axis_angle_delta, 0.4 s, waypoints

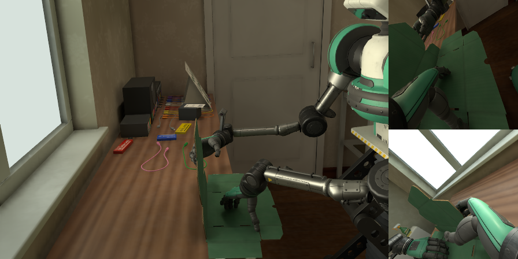R 546 -154 895, -11 99 -12, 99 11 0, 47, tips 15 16 125, 21 78 125, 4 78 125, -13 77 121, -28 80 109. L 446 54 767, 0 -2 -100, -37 93 -2, 96, tips 15 25 115, 21 -118 117, 5 -122 117, -13 -119 114, -29 -116 94. Base. Camera 571 1081 1371, 1 -96 -30, -100 0 -5

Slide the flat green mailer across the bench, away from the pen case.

right position: 4.2 -0.3 -0.8; rotation: -0.03 0.71 -0.70 14.2; gripper: 4.7; thumb: 0.0 0.0 0.0; index: 0.0 -0.1 0.0; middle: 0.0 0.0 -0.1; ring: 0.0 0.1 0.0
left position: -0.2 0.2 -0.8; rotation: 0.51 0.68 0.52 1.1; thumb: 0.3 0.0 0.0; index: 0.0 -0.1 0.0; middle: -0.2 0.8 0.2; ring: 0.0 0.0 0.0
base: 0.0 0.0 0.0
